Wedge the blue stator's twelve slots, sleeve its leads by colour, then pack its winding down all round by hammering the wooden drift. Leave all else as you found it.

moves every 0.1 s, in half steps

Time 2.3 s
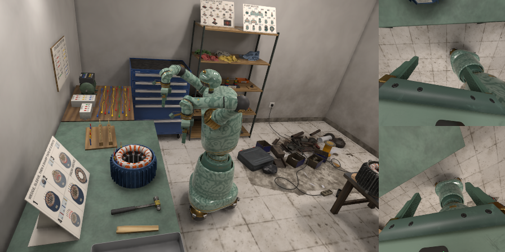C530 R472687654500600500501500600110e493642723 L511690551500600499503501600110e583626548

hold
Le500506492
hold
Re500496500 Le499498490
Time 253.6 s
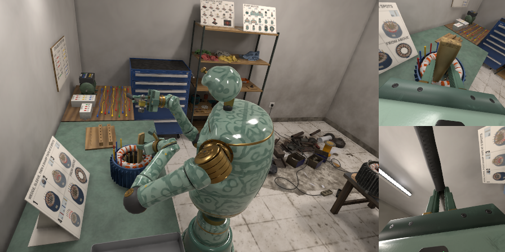C530 R441630526413483453495597475014e535692548 L455677503430542558563500577032e470670405

R500730462573502489500e606534493
R501550492514500499500e524508498
R501318530441498508500e414472503
R499310532441498508500e408468505
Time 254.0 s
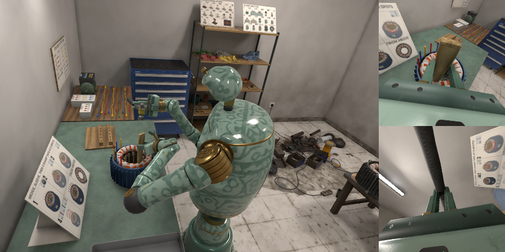C530 R441628527413482454494596474014e539694548 L455677503430542558563500577032e470670405

R503442510482498502500e472490501
R502634478542502494500e566524497
R500732462573502489500e606534493
R501552492516500496500e524508498
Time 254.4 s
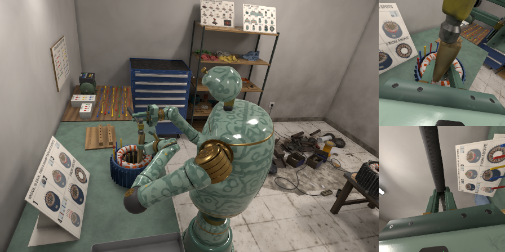C530 R441653522412499452499600499017e547696547 L455677503429541558563500577032e469670405

R501318530441498508500e414472505
R499310532441498510500e408468505
R503446508482498502500e472490501
R500634478543500492500e566522497
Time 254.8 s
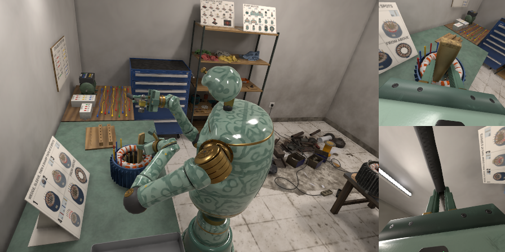C530 R441630526413483453494597475014e535693548 L455677503430542558563500577032e470670405

R500732462575500488500e606532493
R501552490514500497500e526510497
R503326532440498506500e420476508 L500502502
R515350553453498509500e448476525 L503492512497500494500
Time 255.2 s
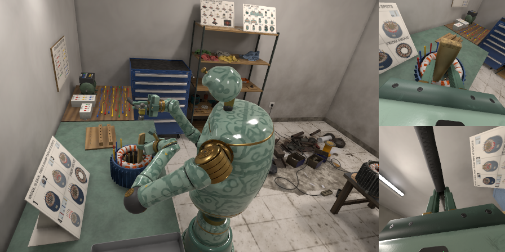C530 R441629527413482453494597474014e539694548 L455677503430543557563500577032e470670405

R533494551498500502500e534496535 L515482525497500494500
R539570546522502500500e576508535 L531482551498500496500e507504566
R534572541522500498500e571506525 L543492570e516508583
R521552528516500496500 L532504555
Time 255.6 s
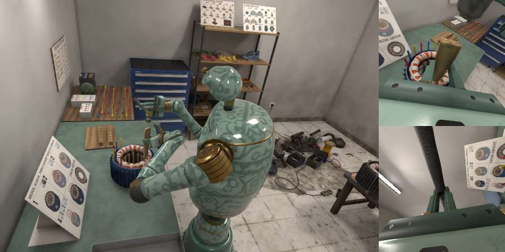C530 R449642537413490451495599489014e550694555 L461675515431545557563500577032e471671418

R510530515508502497500 L517512530
R504512502 L507514509
R502502498500500500500 L504514502
hold
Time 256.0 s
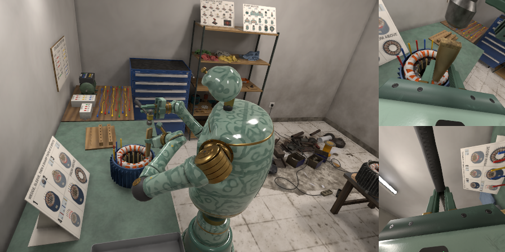C530 R449645537413492451495600492014e553694556 L463677517431545557563499577032e473673422

R500498502 L502506500
hold
hold
hold
R502416518472500501500e466486520
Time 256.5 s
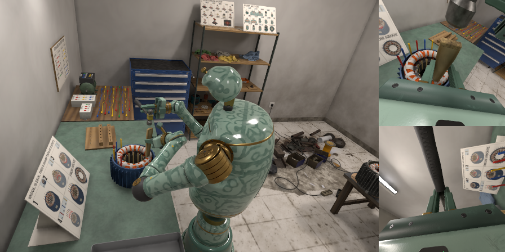C530 R449645538413492451495600492014e553694556 L463677517431544557563500577032e473673422

R505348534452500503500e436470539
R505384526464500502500e451474531 L500504500
R503482506494500501500e494496505
R500642476544500494500e563526472
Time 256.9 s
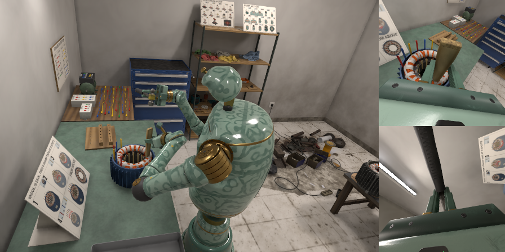C530 R450626542413481454494596472014e545690561 L463677517431545557563500577032e473673422

R500734460573500487500e594538454
R501550490514500497500e521510488
R501316530438498506500e423470536
R501310534439498508500e419466536
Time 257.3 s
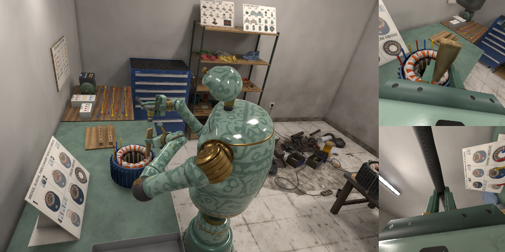C530 R450634541413486453495598480014e548692559 L463677517431545557563500577032e473673422

R503446510482498502500e477490510
R502634476542502494500e560526476
R500732460573502489500e596538456
R501550490516500496500e521508488
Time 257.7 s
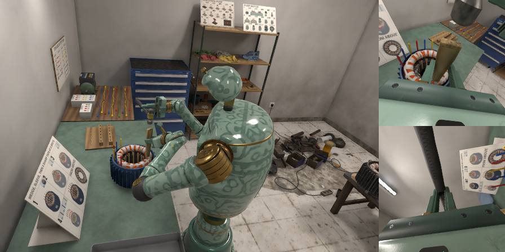C530 R450651538412497452498600499015e556695556 L463677517431545557563500577033e473673422

R501316530440498506500e421468536
R501308534439498508500e418464542
R505446510482498502500e477488514
R502632476544500494500e558524478
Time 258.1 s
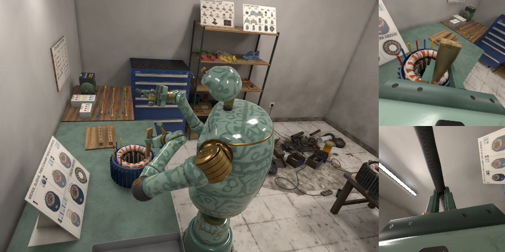C530 R450626542413482455495596472014e545690561 L463677517431545557563499577032e473673422

R500730460573500489500e594536456
R501550490514500497500e521510488
R501316530438498506500e421470536
R501310534440496508500e418462542
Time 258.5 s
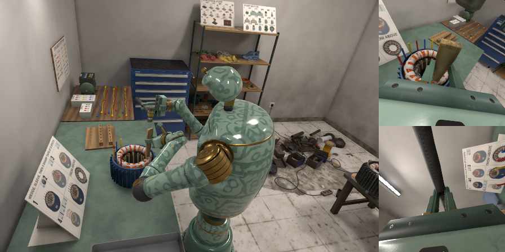C530 R450634541412486454495598480014e548692559 L463677517431545557563499577032e473673422

R503442510482498502500e477486512
R502632476544502494500e558524476
R500730460575500488500e594538456
R501550492514498497500e521510490
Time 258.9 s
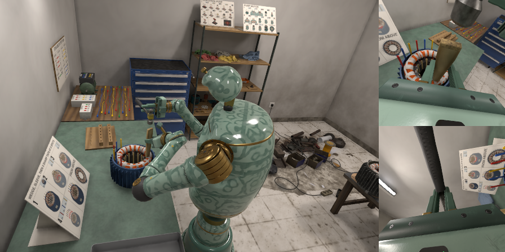C530 R450651538412498452498600500015e556694556 L463677517431545557563500577033e473673422

R501316530439498508500e423470536
R501308532440498508500e418464540
R503444510482498502500e475488513
R502632478544500494500e560524478
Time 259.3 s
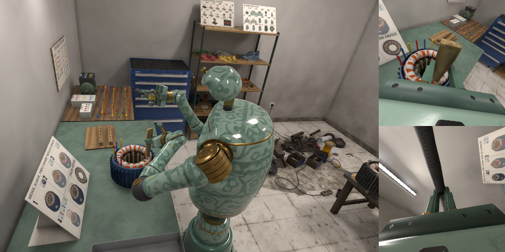C530 R450626542413481454495596471014e545690561 L463677517431545557563499577032e473673422

R500730460575500488500e594536456
R501550490516500496500e521510490
R499324534440500506500e425470538 L500502502
R492350559452498507500e437464549 L495492513498500496500
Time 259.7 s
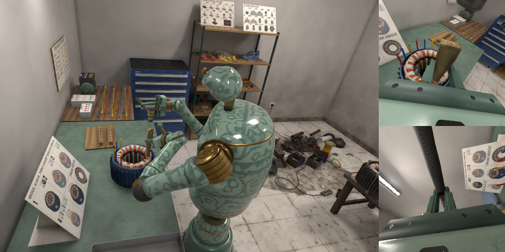C530 R450642539412492453497599489014e549692559 L463677517431545557563499577032e473673422

R488492561496498502500e495482527 L491482529495500494500
R486568558520500500500e521498512 L488484558
R487572552522502498500e517500506 L482492578
R489550533514502497500e508500503 L484504562
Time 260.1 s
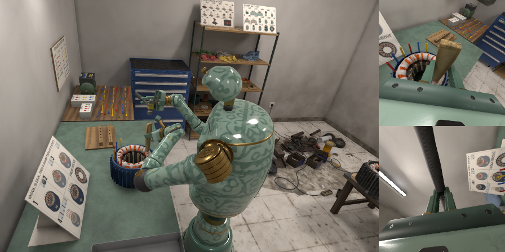C530 R447641553413489452495599487014e549690563 L460675528432548556563499577032e473668432

R494526517508500497500 L491510533
R498508504 L499512510
L500510502
L500508500
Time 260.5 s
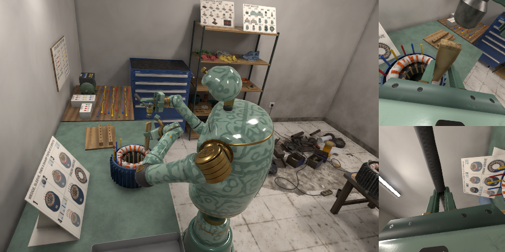C530 R446644555413492451496600492014e550690564 L459678533432548556563499577032e474667435

R500498500
hold
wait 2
R503416512472502503500
R508348521452502503500e460466538
